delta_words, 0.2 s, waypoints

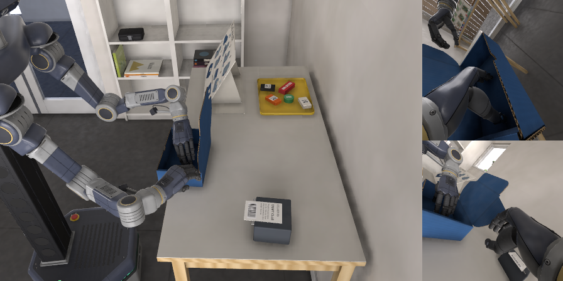R -111 843 792, 50 73 47, 43 -68 59, 26, tips 15 26 124, 21 67 125, 4 67 125, -12 68 121, -27 70 109. L -143 953 1041, 23 97 -3, 5 2 100, 96, tips 16 11 122, 21 -101 126, 4 -106 125, -13 -107 122, -28 -104 102. Base. Camera 1768, -3 65 76, 100 5 0

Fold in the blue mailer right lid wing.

R right 21 up 2 near 4 tipaway 6 cw 4t500500500i500499500l500500500 L down 15 away 2 tipleft 1 close 11t503496501i500507501m500499500r500500500l500500500 B500500500
